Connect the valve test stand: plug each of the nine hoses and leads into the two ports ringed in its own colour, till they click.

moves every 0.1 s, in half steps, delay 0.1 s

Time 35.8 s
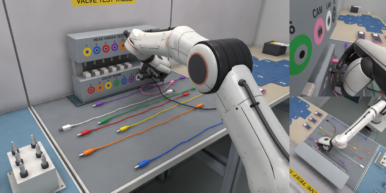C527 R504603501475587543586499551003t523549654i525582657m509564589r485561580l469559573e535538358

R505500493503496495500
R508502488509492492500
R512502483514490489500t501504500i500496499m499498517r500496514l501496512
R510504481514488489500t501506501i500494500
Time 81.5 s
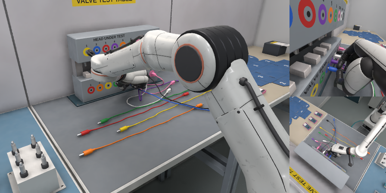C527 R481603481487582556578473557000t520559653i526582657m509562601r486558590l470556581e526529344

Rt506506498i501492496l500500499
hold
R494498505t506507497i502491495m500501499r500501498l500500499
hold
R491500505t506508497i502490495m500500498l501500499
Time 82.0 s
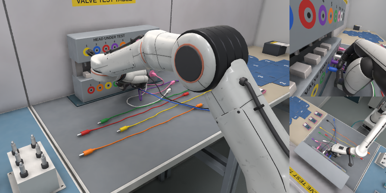C527 R481603481487581557578473557000t519559653i526582657m509562598r486558587l469557579e526529344

R489500506
Rt507510496i502488494r500500499l501500499
R489498509
hold
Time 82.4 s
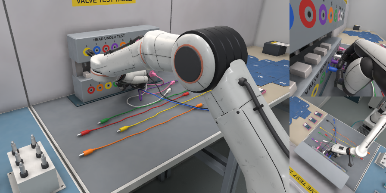C527 R481603481487581557578473557000t519559653i526582657m509562597r486558586l470557578e525530344

Rt507511495i503487493m500501498r500501499l500501499
hold
Rt507513494i503486492r500501498l500501499
R495498504
R498498501t505506496i501490494m500499502r500499501l501499501
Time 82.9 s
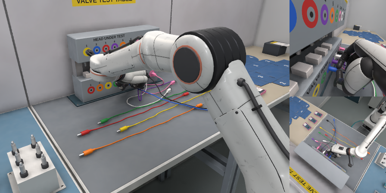C527 R480603482487581557578473557000t520559653i527583657m509563595r486559584l469558577e525530345

R503498497t504495500i499499498m500499507r500498506l501497504
R505498493t504487501i499505499m500500509r499500506l500500505
R506496492t503486503i499507501m500500508r499501505l500500504
R507490489t501489502i499506501m500500503r500500503
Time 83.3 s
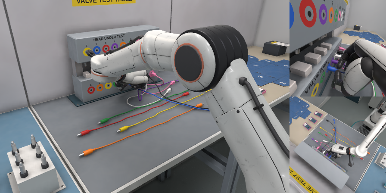C527 R481603481487581557577473557002t524551654i526585656m509562603r486558590l469557581e526529344

R511482485t500496500i499502500m500500501l500499502
R516468479t500500499r500499502
R524458470t500501500r500499502l501499502
R532452460
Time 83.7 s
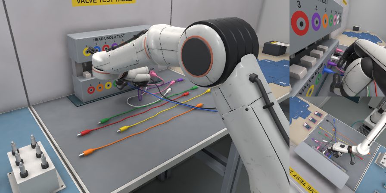C527 R484598477487581557577473557010t525544654i525589656m509562605r486558593l469556584e528526341

R537450451497496500500
R527456454486478501500
R512464461474458500500
R501476470472452500500
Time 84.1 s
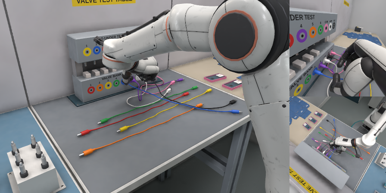C527 R489589467480585550570477567009t525545655i525589656m509562605r486557594l470555585e537516330

R492486478473454499500
R485494481477456498500
R485498481480456498500
R485502479482456497500
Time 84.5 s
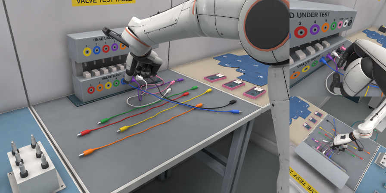C527 R486588461469592524543491590009t525545655i525589656m509562605r486557594l470555585e545511325

R482504476485456497500
R480508473489454499500
R481512471493454501500
R483516470495454504500
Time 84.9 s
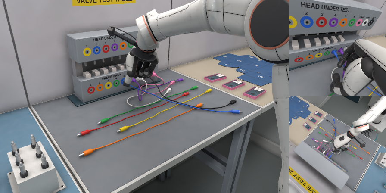C527 R482590454467595503510500600009t525545655i525589656m509562605r486557594l470555585e547511326

R483518467495456507500
R482520466495456509500
R482524463496456511500
R482528463496456514500
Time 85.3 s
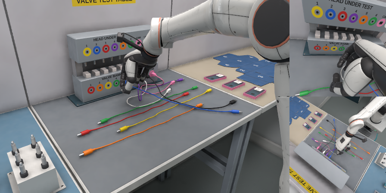C527 R477594446465593489476503597009t525545655i525589656m509562605r486557594l470555585e549511328

R481534458496454517500
R480538457494452518500
R481538461494458515500
R483536467495468512500
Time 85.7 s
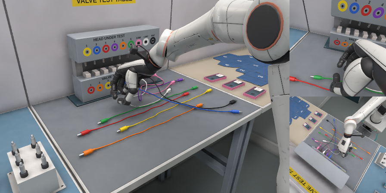C527 R473602436462589474444501583009t525545655i525589656m509562605r486557594l470555585e550514333

R491524479496482508500
R496512493
hold
hold
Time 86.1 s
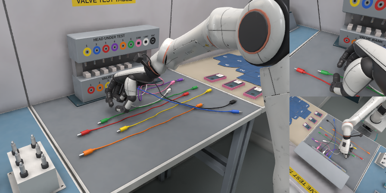C527 R470606432462587468435500576009t525545655i525589656m509562605r486557594l470555585e549516338

hold
R488506489
R475514476500498500500
R465522467
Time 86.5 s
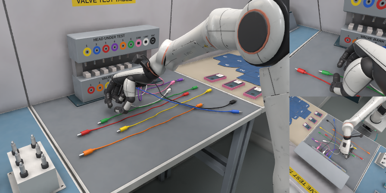C527 R469607431462587468435500576009t525545655i525589656m509562605r486557594l470555585e549516338

R465528467500498500500t500503500i500498500
R477530478500498500500t500505500i501495500
R491530489
R500522497t500503500i501495500
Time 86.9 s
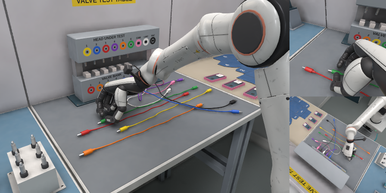C527 R462614425463587467434500575004t525549655i526586657m509562605r486557594l470555585e546517337

R502514499t500502500i500495500
Rt499502500i500495500
Rt499503500i499500500
Rt499502499i500497499r500500499l500500499
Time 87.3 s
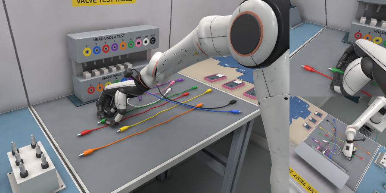C527 R462615425462587467434500575001t525550655i526581657m509562605r486557594l470555585e546517338

Rt500508496i502492496m500500497r500500496l500501497
Rt501513494i503486493m500500495l501500496
R500502497t500512495i502488494r500500496l501501496
R500496497t500511496i501490495m500500495r500500496l501501496
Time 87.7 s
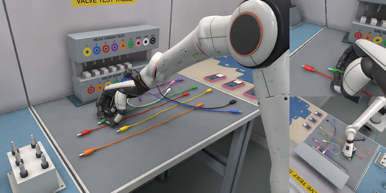C527 R462616425463587467434500575000t526551653i527579656m509562601r486557590l470555581e546517338

R502486499t500510496i501491496m500500496r500500496l501501496
R502476499t500508497i501493497m500500496r500501496l500501497
R502464499t500505498i501495498m500500496r500501496l500501497
R501456502502502499500t500504499i501496499m500500496r500501496l500501497
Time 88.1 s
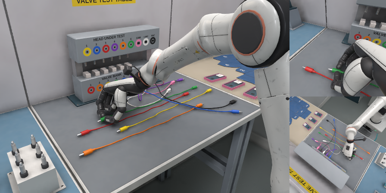C527 R462612425463587467434500575000t524551654i526579656m509562596r486557585l470557577e546517337

R507450515502518493500i501496498m500500496r499501496l500501497
R511448530504536489500t501505498i501495497m500501496
R512456537507542486500t501506497i501494497r499502498l500501498
R512470537506540485500t501507497i501493497m500502498l500501499
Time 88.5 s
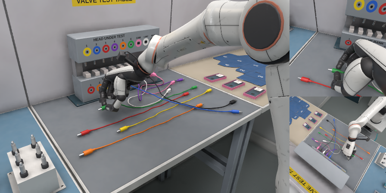C527 R464602430462589475448502586000t524551655i526579657m509563590r486558581l469558573e548513331

R515478540504540483500t501508496i501493496r500502499
R515480540506540485500t501509496i501492496r500502499
R516486538505540488500
R515488537504542489500
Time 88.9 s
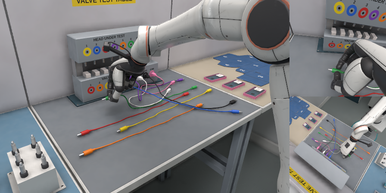C527 R467598440467593488477504597000t524551654i526579656m509564589r486561580l469559572e547511327

R516492538505544491500
R519496539508544494500
R522500539509546495500
R521502537512548498500
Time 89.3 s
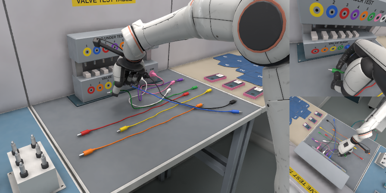C527 R471597449469595502510501599000t524551654i526579656m509564589r486561580l469559572e544512327

R521504537516548500500
R520508533518546500500
R518512532521546501500
R515516534527550501500
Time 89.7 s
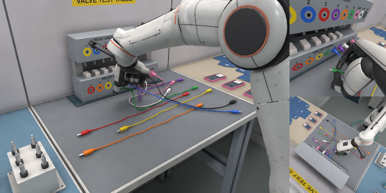C527 R476598458473593523545491589000t524551654i526579656m509564589r486561580l469559572e540514329

R512522539531554500500
R500520541530548499500
R489516540523538497500
R486512530513524497500
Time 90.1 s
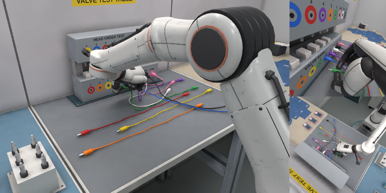C527 R478602468485586549573476564000t524551654i526579656m509564589r486561580l469559572e530521335

R490508519
R495502509
R500500503502500499500
R500500500t501506498i501495498
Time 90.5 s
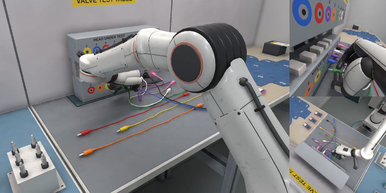C527 R476603472490584553577473558000t524551654i526579656m509564589r486561580l469559572e524528341

Rt501504498i501497498
hold
Rt500504498m500499501
Rl501500501
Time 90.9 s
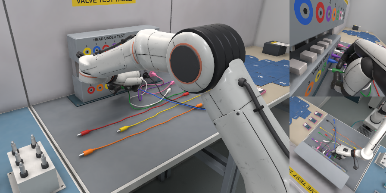C527 R475603473490584553577472558000t525551654i526580657m509564589r486561580l469559572e523528341

R500496503501504502500
R496496508503512503500
R493498511504512502500
R493500511504506502500r500500501
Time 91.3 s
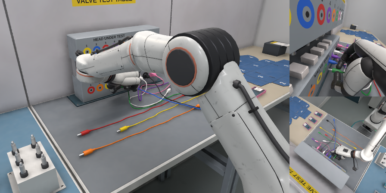C527 R475603474492583555580473553000t524551654i526580656m509563590r486561580l469559573e522530342

R496498508i500495498r499500500
R498496507501502502500i500496499
R497498505
R495498507500500500500i501496498
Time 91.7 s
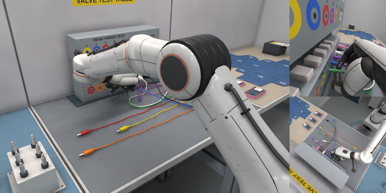C527 R473603476493582556582473551000t524551654i526580657m509563590r485561580l469559573e520533344

hold
R501498502
hold
Rt501505499i500496498
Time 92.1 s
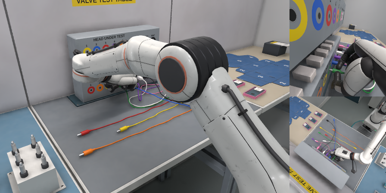C527 R473603477493582556582473551000t524551654i526579657m509563590r485561580l469559573e519534345

Rt502506498i501494497
Rt502510496i502491495m500500501r501500500
R500496503t502513494i502488494
R498496504t503515493i503486492m500501500r500500499
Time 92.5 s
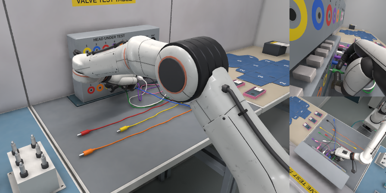C527 R473603477493582556582473551000t524551654i526579657m509563590r486561581l469559573e519534345

R497498505t503517492i503484491m500501499l500500499
R497498505t504519491i504482490
R495498507t504520490i504481489m500500499
Ri504481488
